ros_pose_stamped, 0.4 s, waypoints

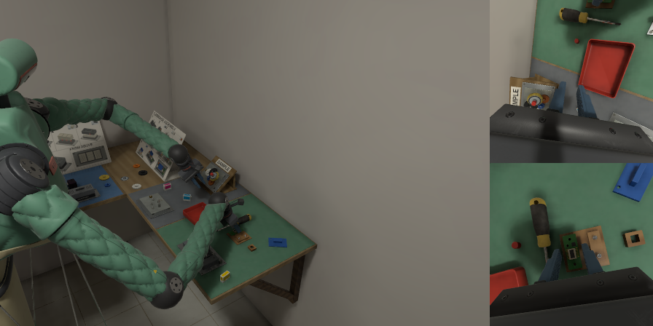R 846 28 38, 46 10 -88, 22 -98 0, 40. L 744 244 176, 49 0 -87, -85 -22 -48, 22. Base. Camera 285 -1253 1177, 37 79 -49, 92 -40 4
right_pose: {position: {x: 0.8457, y: 0.0280, z: 0.0384}, orientation: {x: -0.965, y: -0.107, z: -0.239, w: 0.025}}
right_gripper: {position: 0.0396}
left_pose: {position: {x: 0.7441, y: 0.2435, z: 0.1760}, orientation: {x: -0.756, y: 0.604, z: -0.197, w: 0.157}}
left_gripper: {position: 0.0220}
base: {forward: 0.0000, left: 0.0000, turn_left: 0.000}

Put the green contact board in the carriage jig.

right_pose: {position: {x: 0.8449, y: 0.0279, z: 0.0310}, orientation: {x: -0.965, y: -0.107, z: -0.240, w: 0.025}}
left_pose: {position: {x: 0.7441, y: 0.2434, z: 0.1761}, orientation: {x: -0.756, y: 0.605, z: -0.198, w: 0.157}}
